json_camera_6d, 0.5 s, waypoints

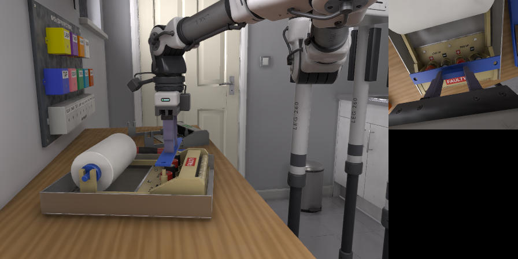R -53 32 724, 1 98 21, 7 -21 98, 48. Base. Camera 278, -1 -98 -19
{"arm": {"position": [-0.053, 0.032, 0.724], "rotation": [-0.997, -0.003, 0.073, 0.072, -0.208, 0.976], "gripper": 0.048}, "base": [0.000, 0.000, 0.000]}

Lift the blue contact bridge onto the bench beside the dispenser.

{"arm": {"position": [-0.059, -0.011, 0.661], "rotation": [-0.873, -0.084, 0.481, 0.488, -0.170, 0.856], "gripper": 0.038}, "base": [0.000, 0.000, 0.000]}
